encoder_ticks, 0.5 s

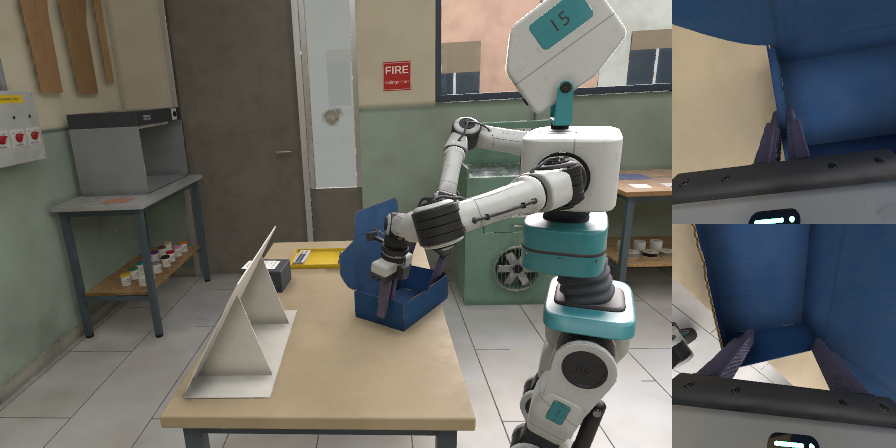R joints 104 -6 -121 97 -99 72 35, 432 12 875, 35 -20 -91, 86 -30 40, 97. L joints 80 55 -100 112 -112 67 50, 457 239 840, 20 -4 -98, -21 -98 0, 9. Torso joints 386. Base. Camera -13 1341 1427, 46 -85 -27, -88 -47 -5
3227,1976,667,3153,926,2865,2450,97,2957,2678,908,3319,775,2813,2612,9,386,0,0,2048

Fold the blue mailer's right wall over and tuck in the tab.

3192,1980,645,3126,933,2848,2421,95,2959,2679,908,3312,776,2815,2600,7,385,0,0,2048
